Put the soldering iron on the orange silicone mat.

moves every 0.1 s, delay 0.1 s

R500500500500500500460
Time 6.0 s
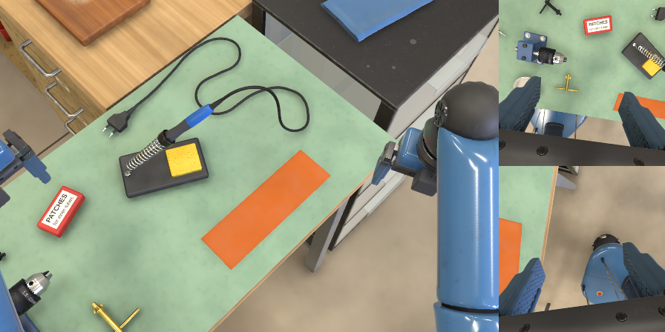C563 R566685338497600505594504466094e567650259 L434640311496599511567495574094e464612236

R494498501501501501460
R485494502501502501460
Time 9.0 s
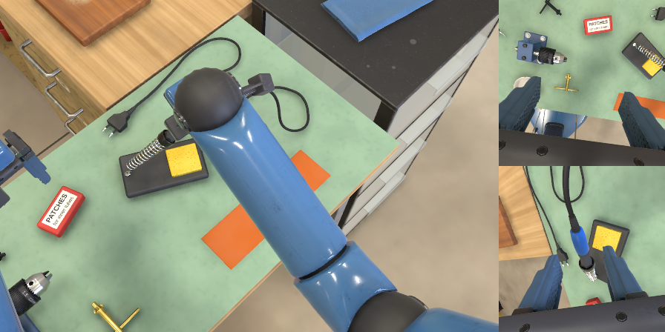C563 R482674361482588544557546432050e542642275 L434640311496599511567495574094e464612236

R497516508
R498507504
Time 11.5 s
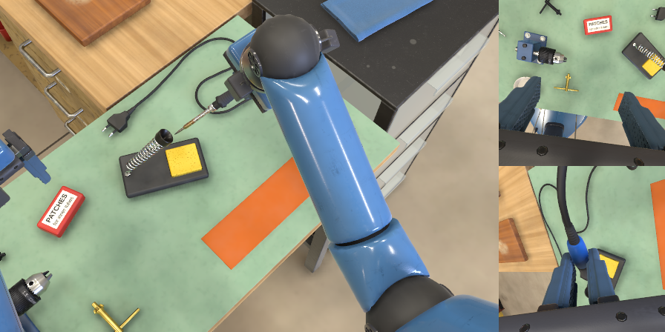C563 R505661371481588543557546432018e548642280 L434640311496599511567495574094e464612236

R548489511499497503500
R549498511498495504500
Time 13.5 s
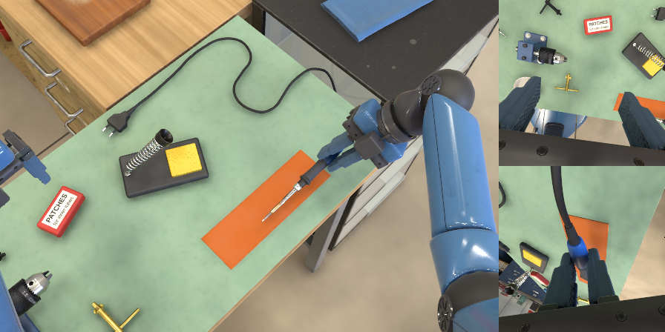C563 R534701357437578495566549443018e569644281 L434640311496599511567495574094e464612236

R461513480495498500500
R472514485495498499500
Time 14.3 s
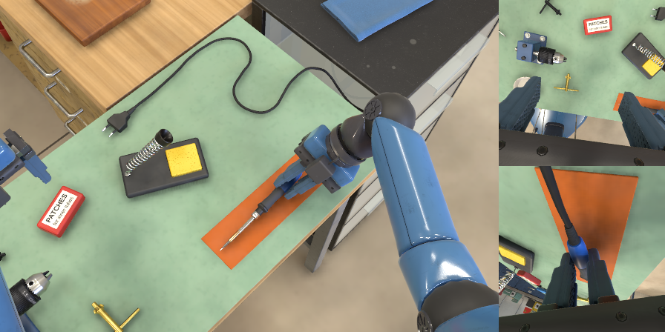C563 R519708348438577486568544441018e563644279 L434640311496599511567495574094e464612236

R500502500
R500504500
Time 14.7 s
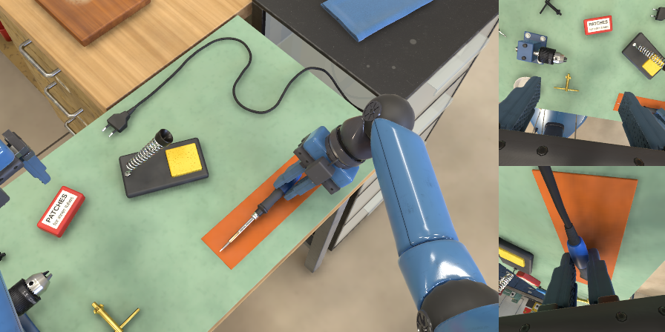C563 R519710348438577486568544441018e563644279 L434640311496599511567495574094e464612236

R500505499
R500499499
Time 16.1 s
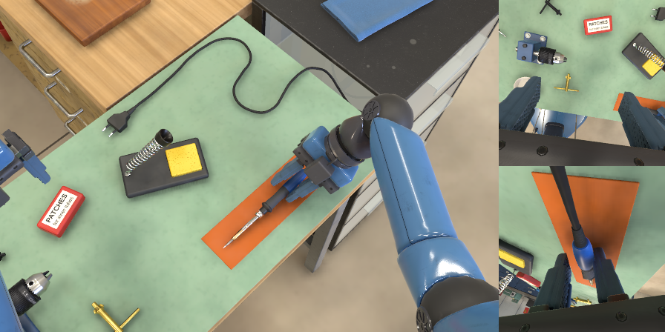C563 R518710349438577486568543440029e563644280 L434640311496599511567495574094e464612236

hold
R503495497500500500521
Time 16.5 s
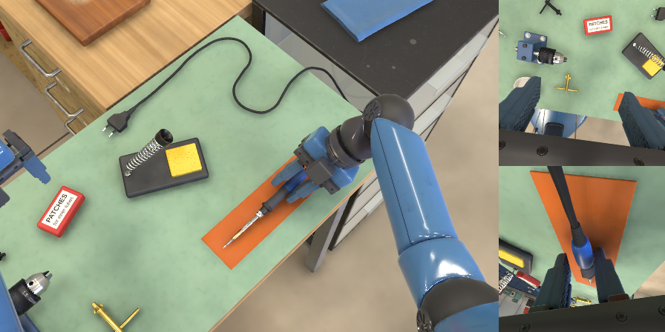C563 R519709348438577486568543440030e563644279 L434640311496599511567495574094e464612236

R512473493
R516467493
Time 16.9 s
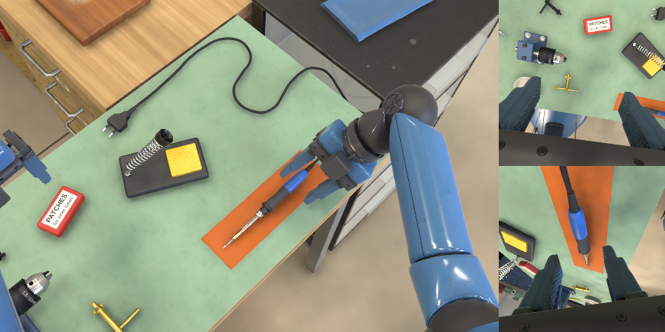C563 R525698345438578486568543440050e565646274 L434640311496599511567495574094e464612236

R519472499
R515479501
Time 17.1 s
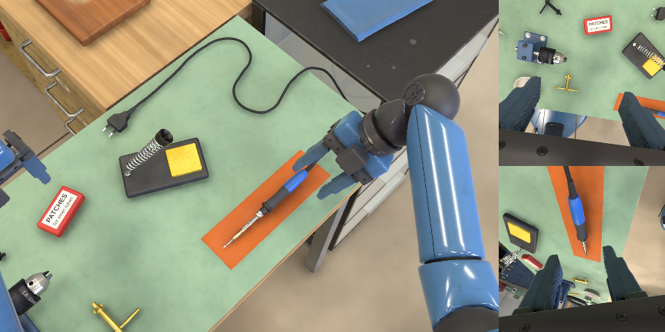C563 R529690344438578486568543440050e566647272 L434640311496599511567495574094e464612236

R510487501
R505494500
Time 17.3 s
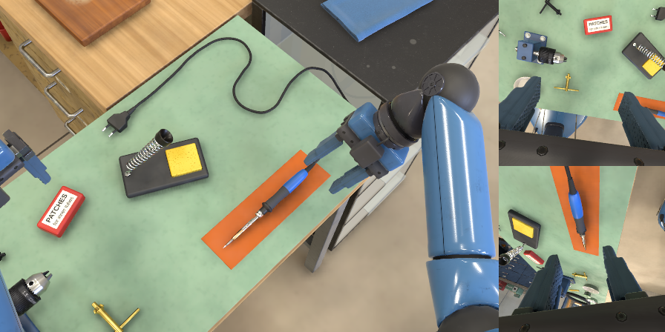C563 R533685345438577486568543440050e567647273 L434640311496599511567495574094e464612236

hold
R500499500
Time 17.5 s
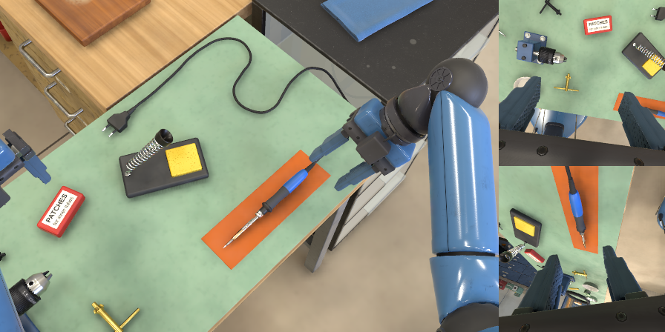C563 R534684345438577486568543440050e568647273 L434640311496599511567495574094e464612236

hold
hold
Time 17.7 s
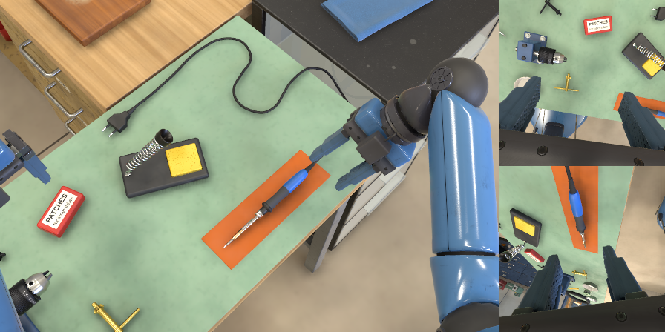C563 R534684345438577486568543440050e568647273 L434640311496599511567495574094e464612236

hold
hold
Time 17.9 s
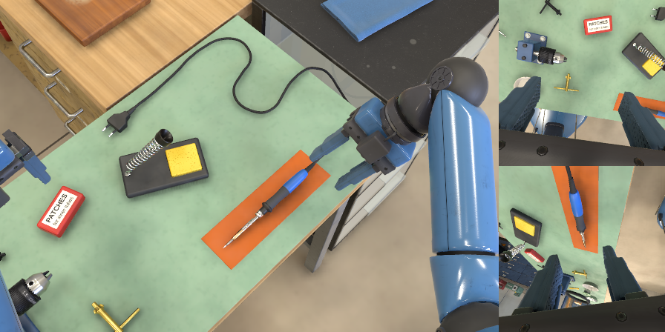C563 R534684345438577486568543440050e568646274 L434640311496599511567495574094e464612236

hold
hold
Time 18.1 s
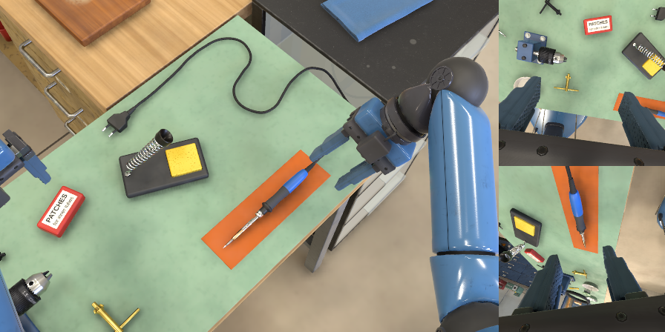C563 R534684345438577486568543440050e568646274 L434640311496599511567495574094e464612236

hold
hold
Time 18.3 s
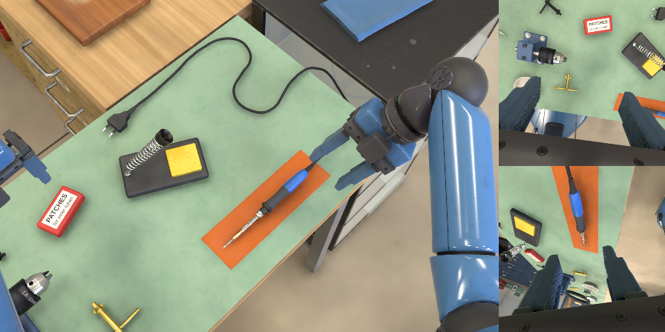C563 R534684345438577486568543440050e568646274 L434640311496599511567495574094e464612236

done
